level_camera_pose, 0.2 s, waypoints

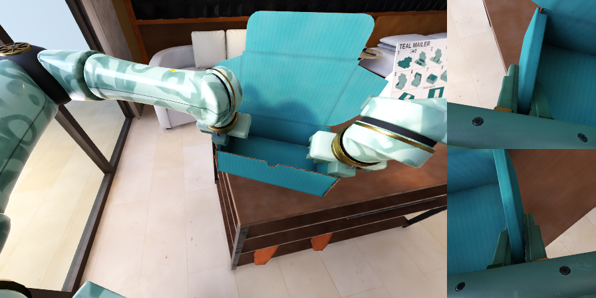R 238 302 256, 16 85 50, 95 -1 -30, 9. L 18 304 341, 17 85 50, 95 -1 -30, 9. Base. Head 16 46. Camera 453, 0 72 70, 100 0 0
R560576314516585550595499470009 L505576335517585550595499470009 B500500500 E500500

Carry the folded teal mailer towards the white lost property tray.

R560576314516584551596499471000 L504576335517585550595499469000 B510412629
